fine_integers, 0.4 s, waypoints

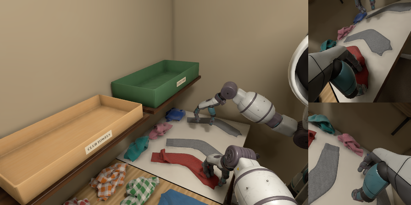R 518 -206 887, 3 1 -100, 100 9 3, 60, tips 21 18 153, 30 98 155, 5 98 154. L 307 121 806, 4 -2 -100, -90 42 -4, 44, tips 21 -26 153, 30 -90 154, 6 -90 154. Base. Camera 81 824 1518, 57 -71 -41, -79 -61 -5
51806,-20619,88714,21119,23043,414,5975,2080,1807,15328,2978,9812,15468,528,9833,15426,30673,12119,80566,-16742,26342,-529,4390,2088,-2563,15283,2980,-8990,15446,589,-8996,15415,0,0,0

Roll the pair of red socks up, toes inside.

51790,-20596,88724,21102,23051,383,5955,2086,1804,15328,2963,9852,15469,531,9841,15422,30670,12128,80150,-16741,26343,-527,4430,2104,-2531,15286,2976,-8998,15443,593,-9013,15414,2,-1,0
